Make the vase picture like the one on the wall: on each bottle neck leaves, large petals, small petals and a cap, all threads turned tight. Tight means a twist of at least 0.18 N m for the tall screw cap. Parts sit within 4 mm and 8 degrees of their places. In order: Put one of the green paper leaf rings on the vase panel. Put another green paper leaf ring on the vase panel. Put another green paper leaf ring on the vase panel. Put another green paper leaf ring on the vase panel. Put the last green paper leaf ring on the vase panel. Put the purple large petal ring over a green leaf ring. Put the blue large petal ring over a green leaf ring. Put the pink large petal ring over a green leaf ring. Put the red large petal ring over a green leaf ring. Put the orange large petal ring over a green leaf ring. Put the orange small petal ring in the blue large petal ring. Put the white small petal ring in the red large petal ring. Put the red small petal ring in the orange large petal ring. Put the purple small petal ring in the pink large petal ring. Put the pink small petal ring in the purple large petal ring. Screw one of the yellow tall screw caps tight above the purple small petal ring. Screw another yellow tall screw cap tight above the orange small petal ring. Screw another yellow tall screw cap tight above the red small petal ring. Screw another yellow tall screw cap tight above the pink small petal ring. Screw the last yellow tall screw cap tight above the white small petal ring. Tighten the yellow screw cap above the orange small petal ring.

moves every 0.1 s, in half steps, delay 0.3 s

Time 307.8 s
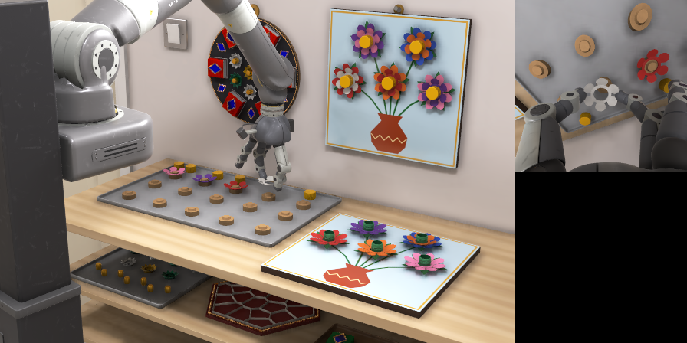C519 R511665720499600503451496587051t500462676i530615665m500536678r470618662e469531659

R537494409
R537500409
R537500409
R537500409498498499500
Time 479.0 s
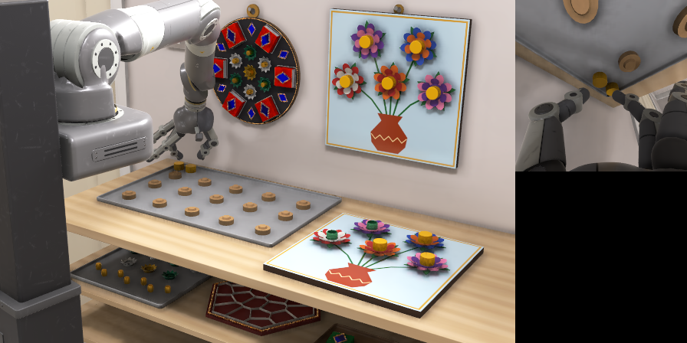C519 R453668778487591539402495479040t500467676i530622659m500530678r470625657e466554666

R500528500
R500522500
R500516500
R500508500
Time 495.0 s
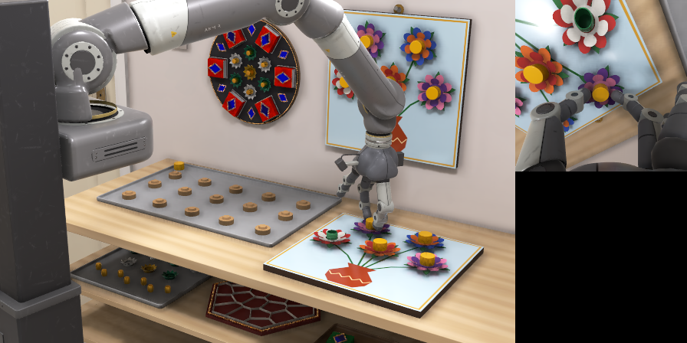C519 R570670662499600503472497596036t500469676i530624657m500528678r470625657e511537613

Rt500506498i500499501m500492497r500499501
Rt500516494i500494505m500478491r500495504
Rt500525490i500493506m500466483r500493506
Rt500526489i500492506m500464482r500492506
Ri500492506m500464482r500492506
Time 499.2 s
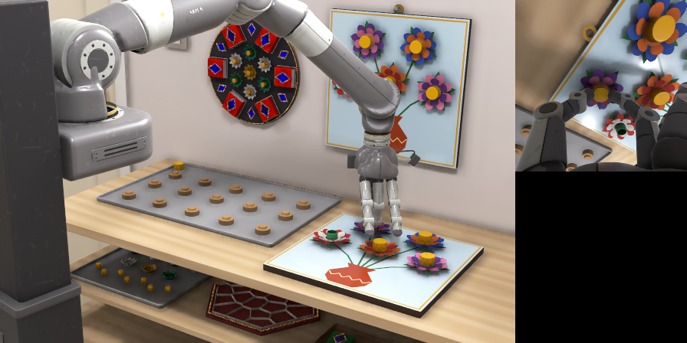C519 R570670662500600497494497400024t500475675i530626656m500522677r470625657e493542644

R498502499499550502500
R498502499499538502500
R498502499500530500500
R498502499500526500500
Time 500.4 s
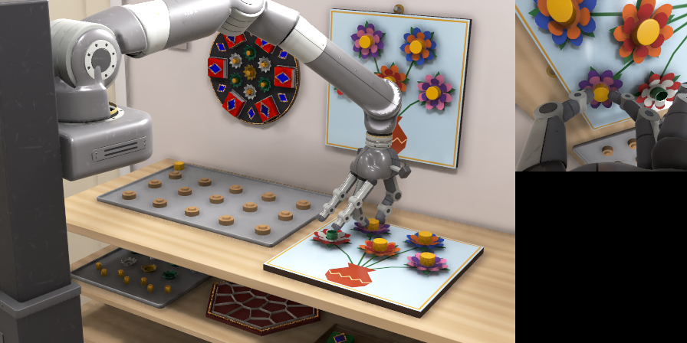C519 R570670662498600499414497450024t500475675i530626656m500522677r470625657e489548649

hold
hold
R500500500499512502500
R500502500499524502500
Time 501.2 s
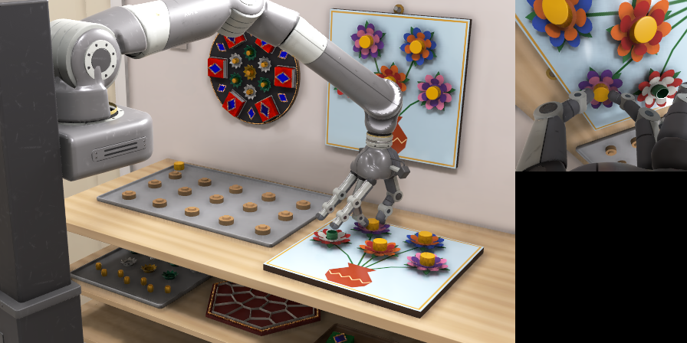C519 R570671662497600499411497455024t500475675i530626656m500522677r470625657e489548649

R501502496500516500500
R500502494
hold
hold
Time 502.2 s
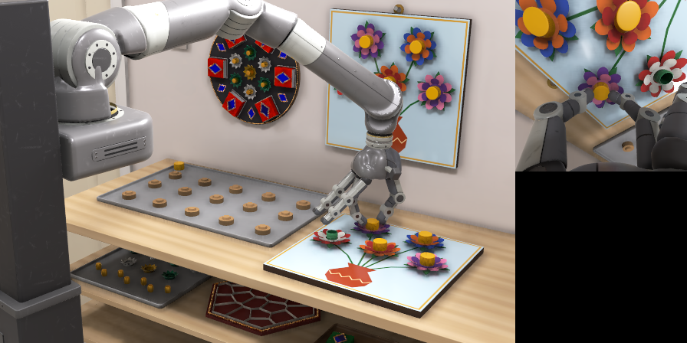C519 R569671663497600500403497475025t500475675i530626656m500523678r470625657e488549650

Rt500496500m500503500
Rt500496500r500500501
Rr500501499
Rt500496501r500502498
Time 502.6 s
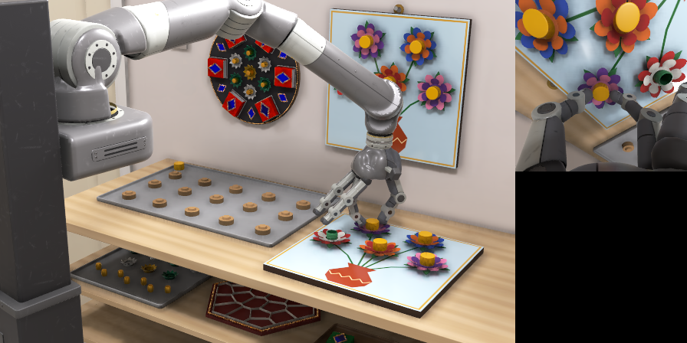C519 R569671662497600500403497476030t500473675i530626656m500526678r470624658e489549650

Rt500496501
hold
hold
R502500501t500493502m500502500
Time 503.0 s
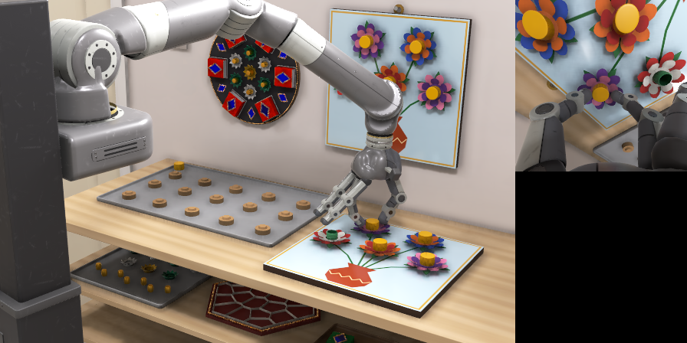C519 R569671662497600500403497476034t500471674i530626656m500528678r470622660e489549650

R502498501t500492502i500499501
R502488501t500491502m500502500
R500478500
R493466502t500500501
R481456506500496500500t500503500
R456462511500478500500t500504499r500504496
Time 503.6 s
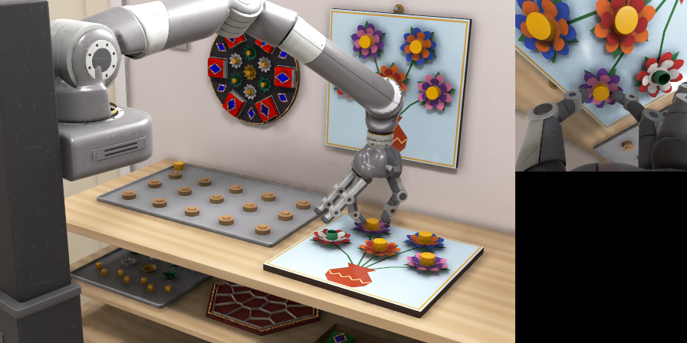C519 R570669662497600500403497476042t500464676i530625656m500530678r470622660e488548650

R431474517503456499500
R412486523503434497500
R403494526503416497500t500501500
R400498528505410497500
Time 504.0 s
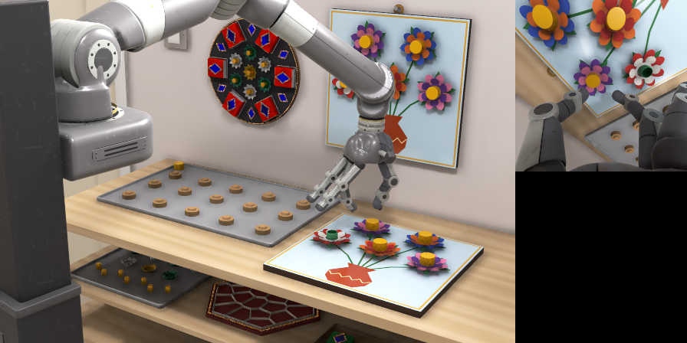C519 R563661664498600500407498464041t500466676i530625657m500530678r470622659e484539652

R399500530505410497500
R400500534504408495500
R401500537503408492500
R404500540503410492500
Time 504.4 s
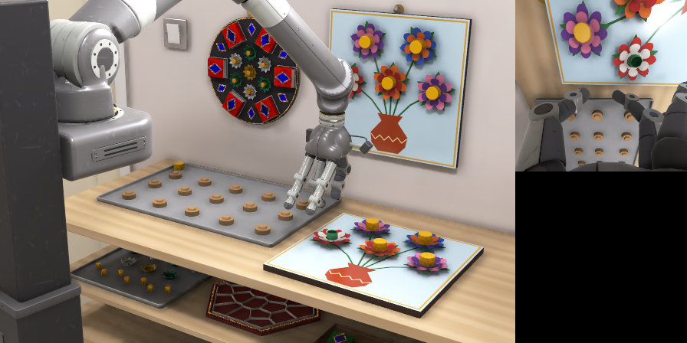C519 R541660670500600504447503415040t500467676i530625657m500530678r470622659e474523653

R406500542503410492500
R408500547501410492500
R411498552501410492500
R413500557501410490500
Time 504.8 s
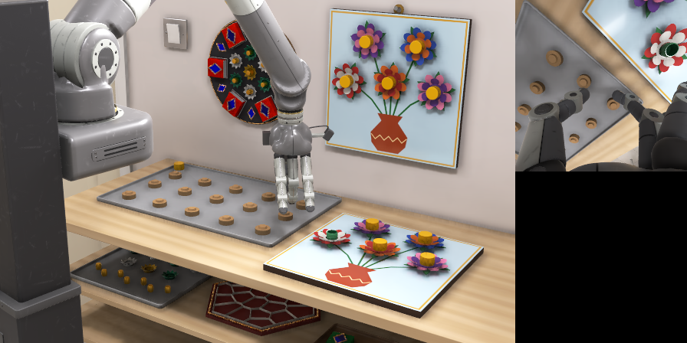C519 R519660678503600507516506402040t500467676i530625657m500530678r470622659e467511650

R416500561502410488500
R419500566500410487500
R423500571500412487500
R428500577500412487500
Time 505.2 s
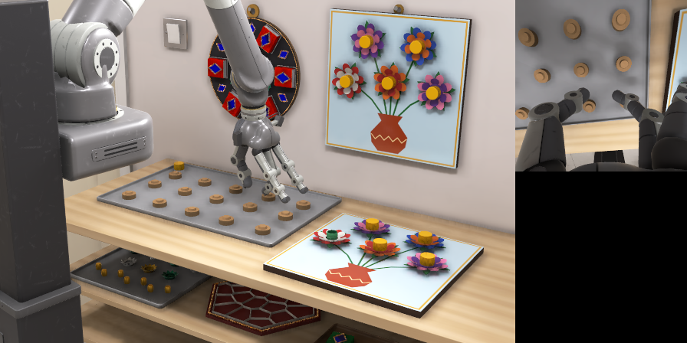C519 R499660691505599510577503437040t500467676i530625657m500530678r470622659e461506649

R432500578498412487500
R435500580499412485500
R439500583499412485500e478520520
R444500587497412482500e482524521
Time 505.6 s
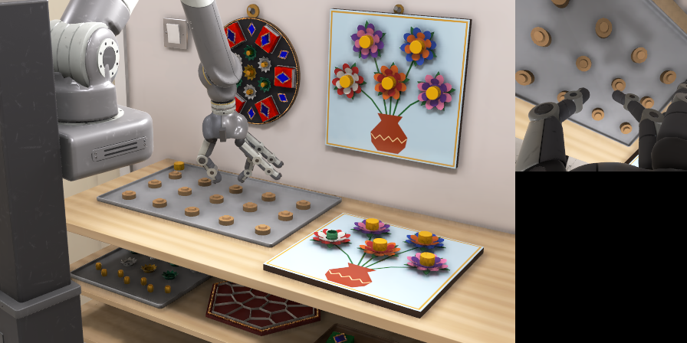C519 R482660707507599514600493502040t500467676i530625657m500530678r470622659e453506653

R447500588498412480500e481528525
R451500591498412480500e483532526
R452500592496410480500e487538525
R454500592496408480500e492544525
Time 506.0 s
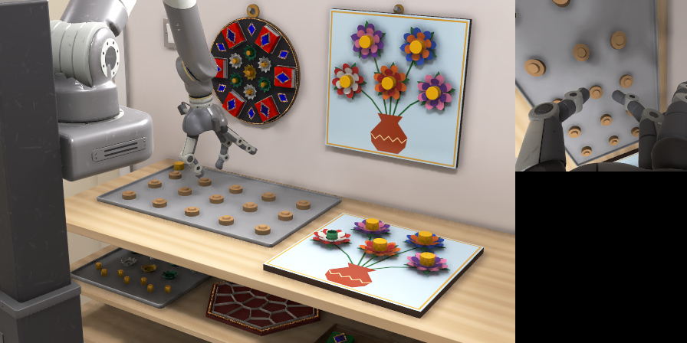C519 R469660726509598517573482566040t500467676i530625657m500530678r470622659e447511659

R458500595496410480500
R459500596497410478500
R460500594496410475500
R463502593496414475500
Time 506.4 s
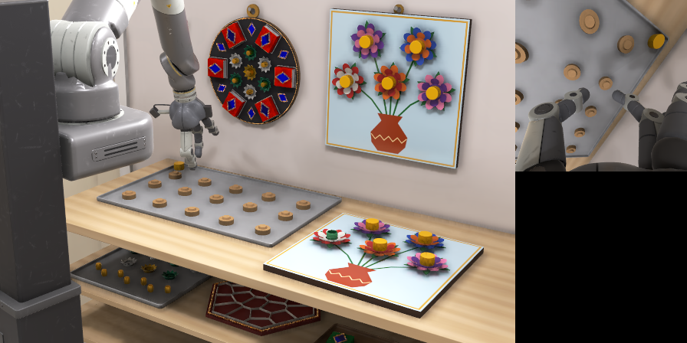C519 R458660747511597521509478597040t500467676i530625657m500530678r470622659e444519664

R465506592495420477500
R468512582496436482500
R473518573498454487500
R482524555503474492500
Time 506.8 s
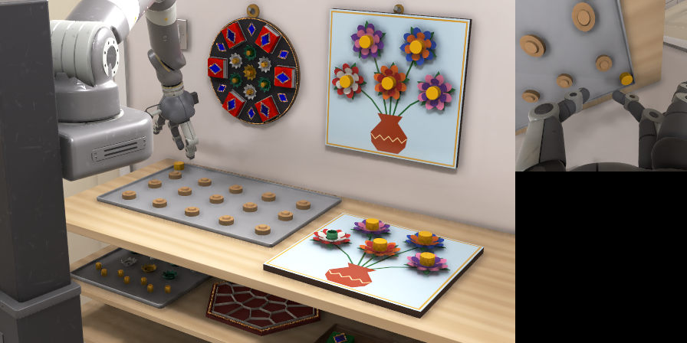C519 R450660769513596524442487581040t500467676i530625657m500530678r470622659e443534671

R488530536
R494524519
R497518508
R501510503
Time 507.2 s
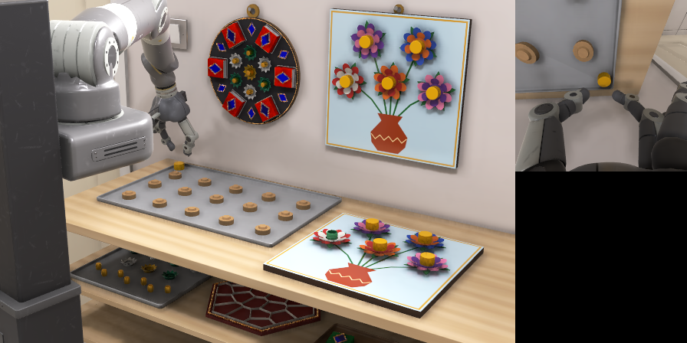C519 R445665783513596526420495560040t500467676i530625657m500530678r470622659e437555675

hold
R500498500500500500500
hold
hold
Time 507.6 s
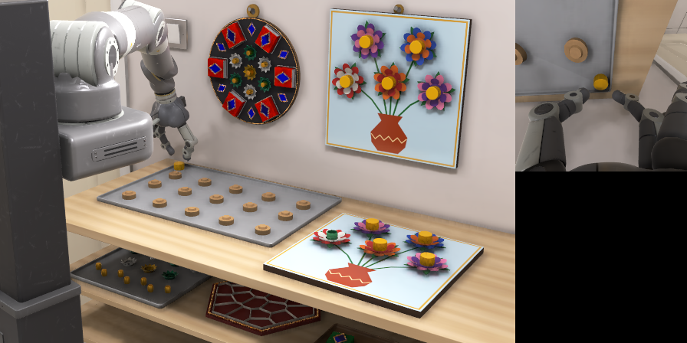C519 R444669785513595527420494560040t500467676i530625657m500530678r470622659e435562676

R500510500
R499520502
R497528501
R498526499
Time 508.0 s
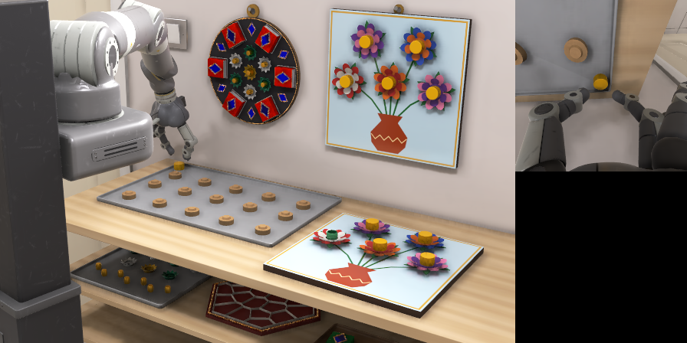C519 R444669785514595527420494560040t500467676i530625657m500530678r470622659e435562676

R500522500
R500514500
R500508500
R500502500
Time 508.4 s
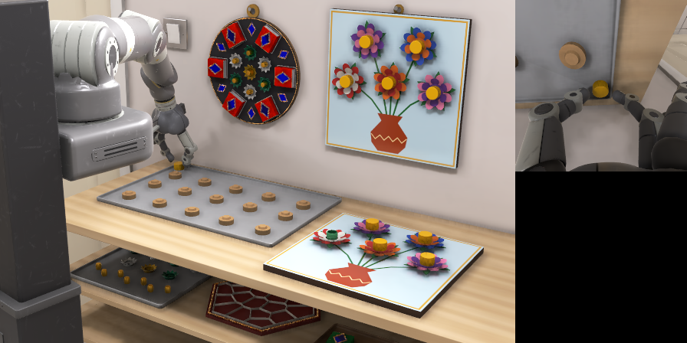C519 R444674785513596526420495560040t500467676i530625657m500530678r470622659e434568676

hold
hold
Rt500504500m500496500r500503497
Rt500505500m500495500
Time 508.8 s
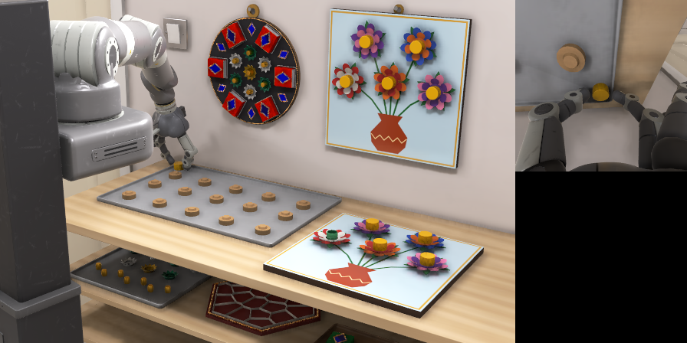C519 R444676785513595527420495560040t500467676i530625657m500530678r470622659e434571676

Rt500505500
Rt500505500m500495500r500503497
Rt500505500m500495500
Rt500505500m500501500
Rt500501500i500499501m500497499r500503497
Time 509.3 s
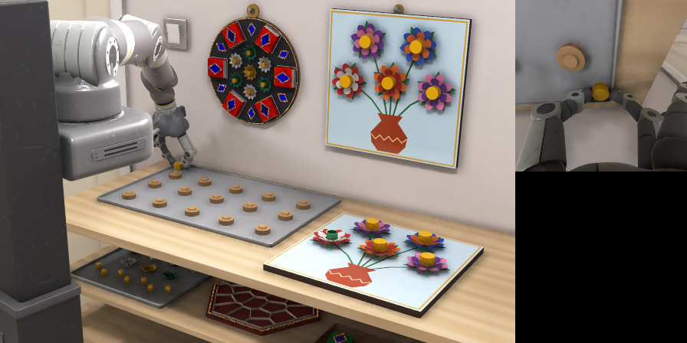C519 R444676785513595527420494560032t500471676i530625657m500526678r470621660e434571676

Rt500501499i500496503m500494498r500501499
Rt500502499i500494505m500492498r500499501
R500494500i500495504m500493498r500499501
R500484500i500492506m500494498r500499501
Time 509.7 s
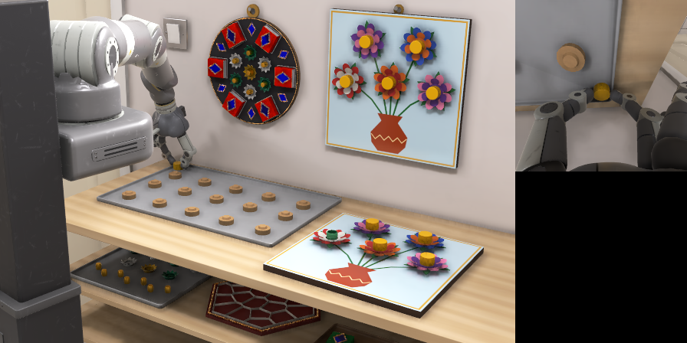C519 R444676785513595527420494560028t500475676i530625657m500526678r470620661e434571676

R503470499
R504458495i500494505m500495499r500498501
R511444485
R520436471498500499500
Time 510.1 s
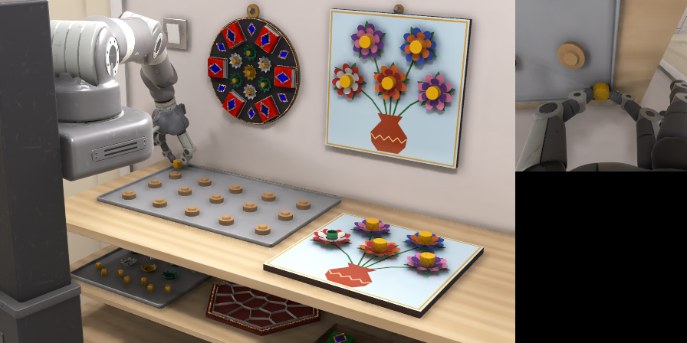C519 R444674785514595527420494560027t500474676i530616664m500524678r470618663e434569676

R535444451i500501499r500496503
R549460436i500503498r500494504
R557478424
R561492417
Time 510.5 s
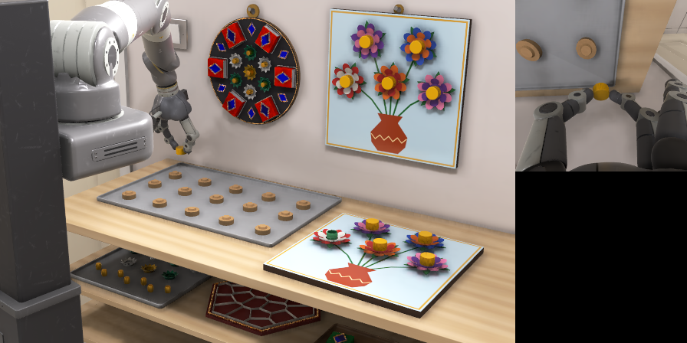C519 R447661780514595527420495560027t500474676i530612667m500524678r470616664e438552675

R562500415i500501499
R562500415
R562500415
R562500415i500499501
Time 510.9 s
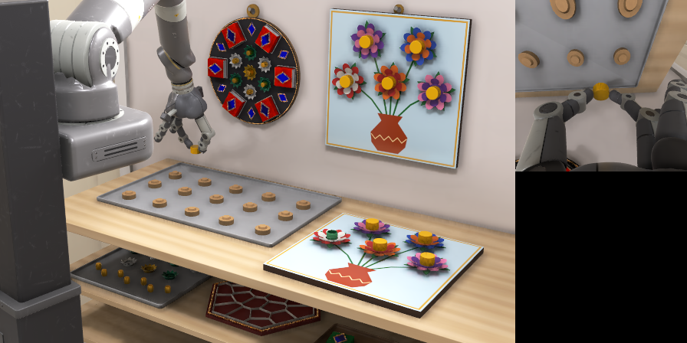C519 R460657763514595527420495560027t500474676i530616665m500524678r470610668e448531668

R562500415
R563500418500498500500
R563500418i500501499
R562500415
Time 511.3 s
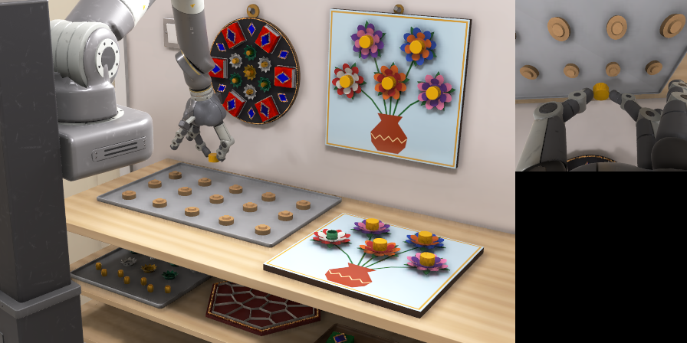C519 R474657744514595527420495560027t500474676i530616664m500524678r470610668e457519660

R562500415
R562500415
R562500415
R561500417
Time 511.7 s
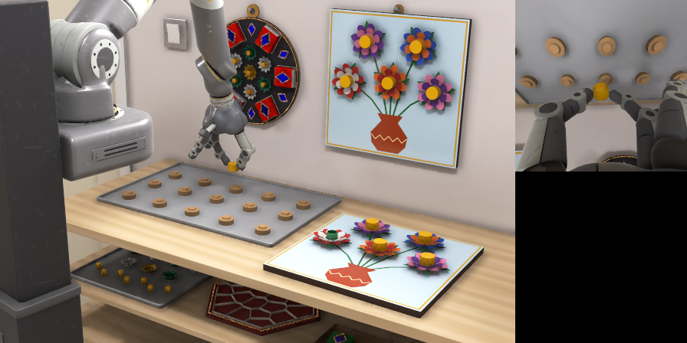C519 R488657725514595527420495559027t500474676i530614666m500524678r470610668e465511651

R561500417
R563500418
R564502416
R562500415
